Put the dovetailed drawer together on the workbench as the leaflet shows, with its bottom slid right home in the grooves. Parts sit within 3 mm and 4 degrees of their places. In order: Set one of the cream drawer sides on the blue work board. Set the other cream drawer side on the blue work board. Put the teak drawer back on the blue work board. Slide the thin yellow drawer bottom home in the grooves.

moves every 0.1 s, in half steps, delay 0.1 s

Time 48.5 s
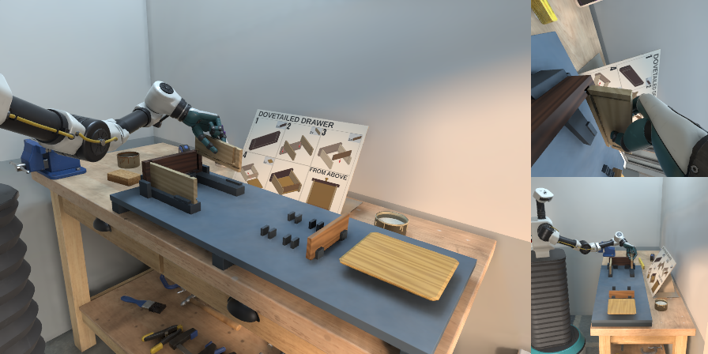C519 R467570521553573457564499577007t516535624i525557626m507557625r490543556l478541551e398547450

hold
R493496501500500500500
hold
hold
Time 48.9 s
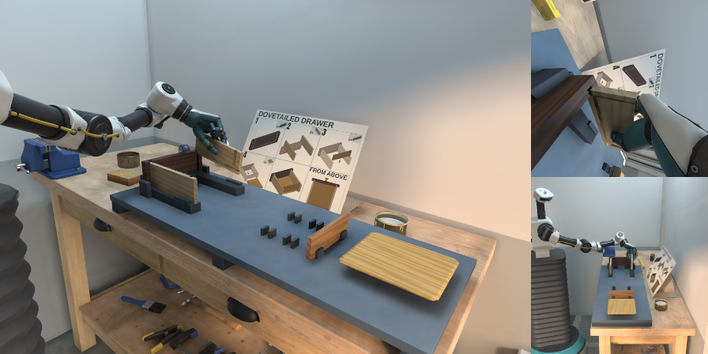C519 R467571521552572455565501576007t515535624i525557626m507557625r490543556l478541551e399544451

hold
R496482500
R496468498
R497460496
R500466496
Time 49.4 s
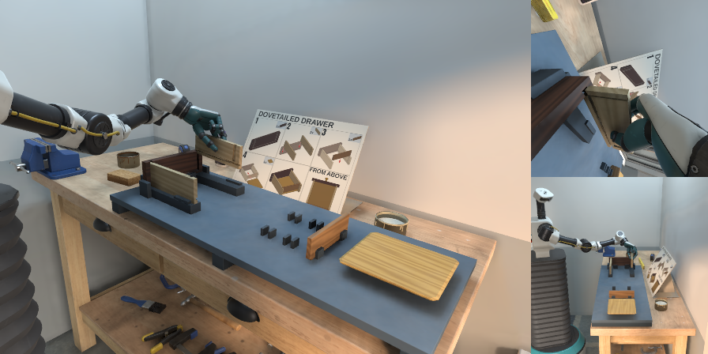C519 R467567522552572455564501576007t516535624i525557626m507557625r490543556l478541551e399544451

R500476496
R500484496
hold
hold
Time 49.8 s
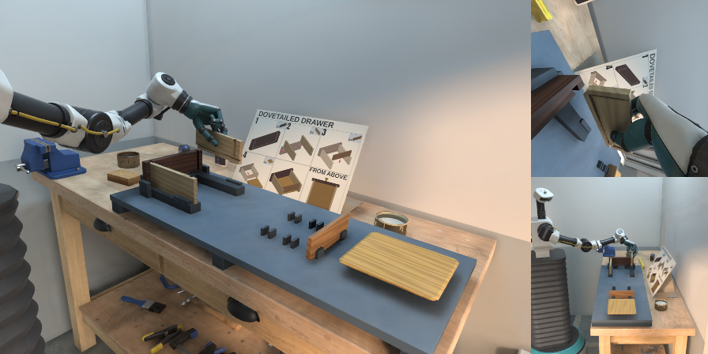C519 R467564521552572455564501576007t516535624i525557626m507557625r490543556l478541551e399543452

hold
R495496497502498492500
R493496496505496485500
R492498494507494481500
R492498494507494481500
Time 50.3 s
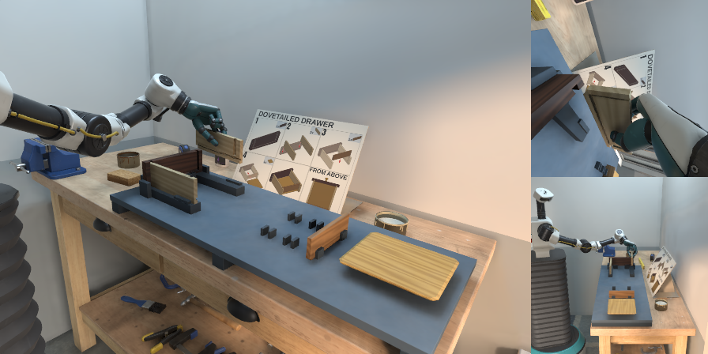C519 R467564521556570457564497577007t516535624i525557626m507557625r490543556l478541551e398546450

R494504495505496487500
R495508497
R496506500i497490496m499493497
hold
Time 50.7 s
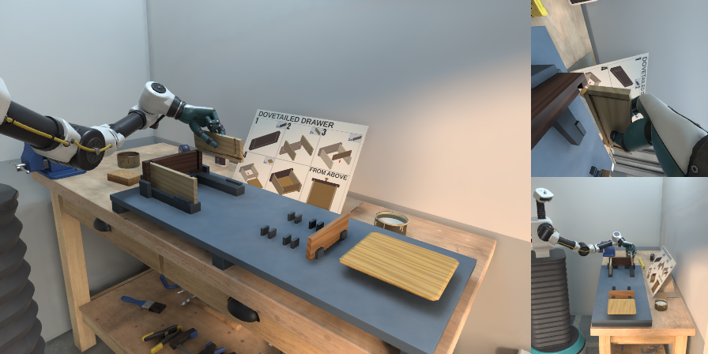C519 R467565520563567461561489579007t516535624i525557626m507557625r490543556l478541551e396552447

hold
hold
R496496498
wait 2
R494502499
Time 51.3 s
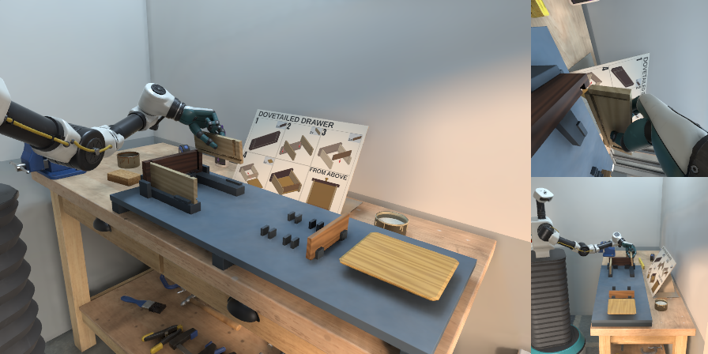C519 R466566521563567461561489579007t516535624i524557626m506557625r490543556l478541551e396552447

R493504501498498499500
R493506501
R493502501
hold
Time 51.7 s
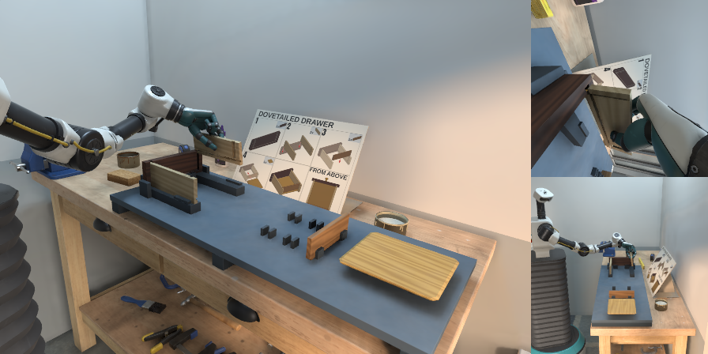C519 R466567521564566461560489579007t516535624i524557626m506557625r490543556l478541551e395552447

R496498498
R496498498500498500500
R496498498
R495498497500496500500
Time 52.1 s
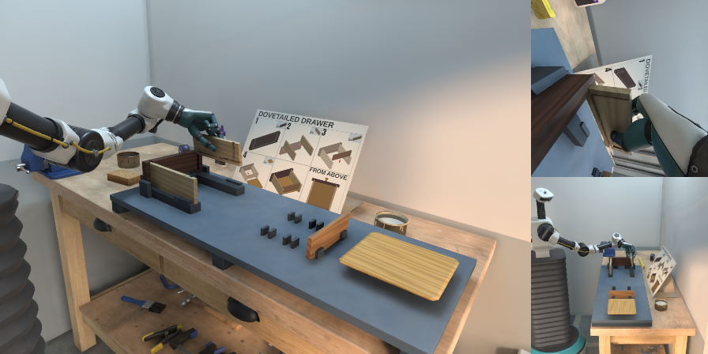C519 R466568521564566461559489580007t516535624i524557626m506557625r490543556l478541551e395552447

R495498497500496500500
R496498498
R497500501496498503500
R501504503491500504500
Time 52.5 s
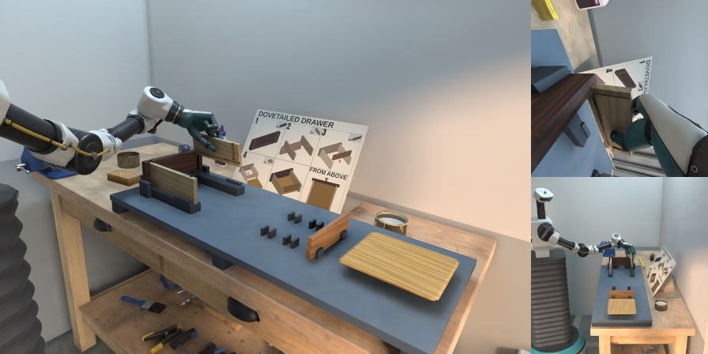C519 R465568521564566462558490581007t516535624i524557626m506557625r490543556l478541551e395553447

R502506505487502507500
R502508505486504506500
R501508503487504504500
R498504499490504502500
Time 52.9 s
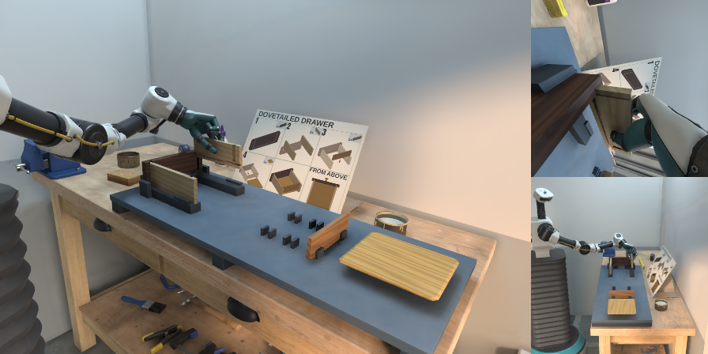C519 R466570522561565455559499580007t516535624i524557626m506557625r490543556l478541551e397549449

Rt501517494m499494498
hold
hold
R498502499501500498500
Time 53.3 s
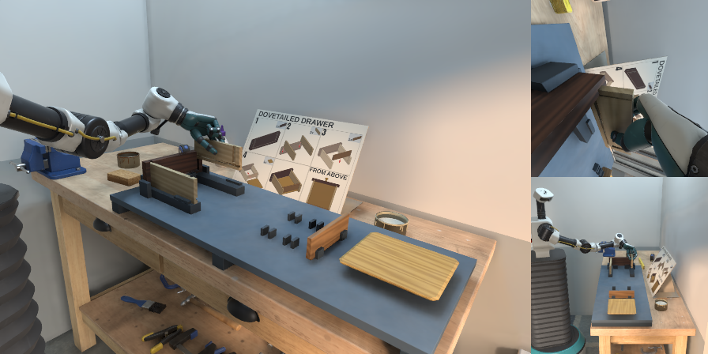C519 R466571522560564453561502580007t515535624i524557626m506557626r490543556l478541551e398546450

R498510499499500497500
R496516498
R496518498499500497500
R496518498
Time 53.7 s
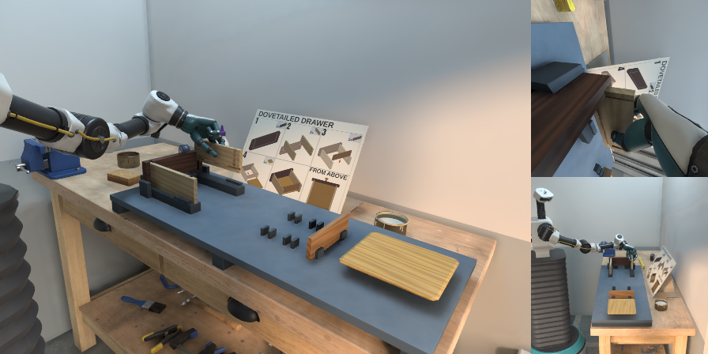C519 R466574522561563452561502580007t515535624i524557626m506557626r490543556l478541551e398546450

R496516498
hold
hold
hold
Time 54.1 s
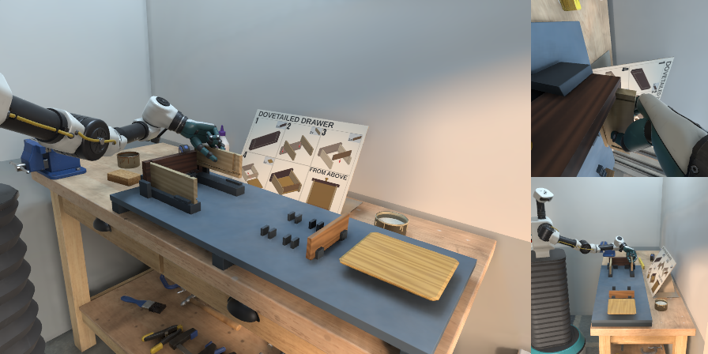C519 R466577522561563452561501580007t515535624i524557626m505557626r490543556l478541551e398547450

R496508498
R497518496499502502500
R497526496501502503500
R496522498
R496522500503500504500
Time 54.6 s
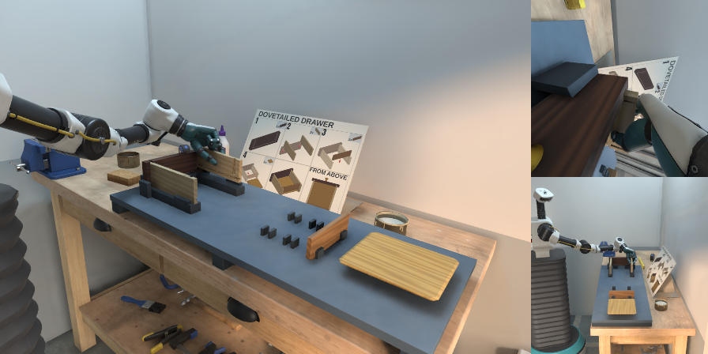C519 R466581521560564452561501579007t515535624i523557626m505557626r490543556l478541551e398547450

R494518499504500506500
R494518499504500506500
R494516499502498505500
Rt506517494m500492496
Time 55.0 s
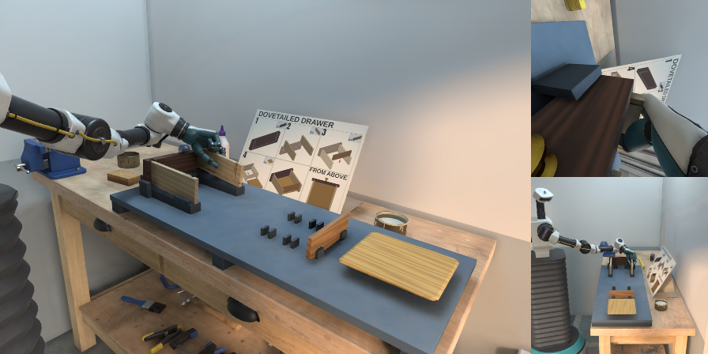C519 R467582521559566453562501579007t512535624i523557626m505557626r490543556l478541551e399546450

R494512499499496502500
R493512501499494502500
R495510502
R493510501498496499500t508518494m500493497
